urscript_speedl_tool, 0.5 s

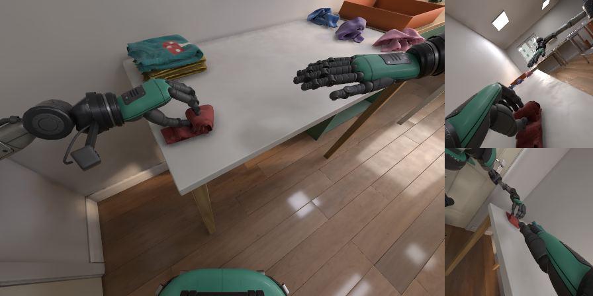R 245 235 291, -37 92 9, -93 -37 6, 29, tips 56 104 74, 27 143 97, 4 153 102, -18 145 98, -40 123 85. L -74 249 276, 55 76 33, -64 65 -41, 21, tips 15 -29 125, 21 -64 125, 4 -65 125, -12 -65 122, -27 -67 110. Base. Head 0 32. Camera 1087, 0 80 59, 100 0 0

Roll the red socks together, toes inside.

speedl(in_tool([0.000, 0.000, 0.000, 0.00, 0.00, 0.00]), a=5) # right
rq_move(178) # right
set_thumb([0.000, 0.000, 0.000]) # right
set_index([0.000, 0.000, 0.000]) # right
set_middle([0.000, 0.000, 0.000]) # right
set_ring([0.000, 0.000, 0.000]) # right
set_little([0.000, 0.000, 0.000]) # right
speedl(in_tool([0.000, -0.002, -0.023, -0.14, 0.02, 0.01]), a=5) # left
rq_move(202) # left
set_thumb([0.000, 0.000, 0.000]) # left
set_index([0.000, 0.000, 0.000]) # left
set_middle([0.000, 0.000, 0.000]) # left
set_ring([0.000, 0.000, 0.000]) # left
set_little([0.000, 0.000, 0.000]) # left
set_base([0.000, 0.000, 0.000])
set_head([0.00, 0.00])
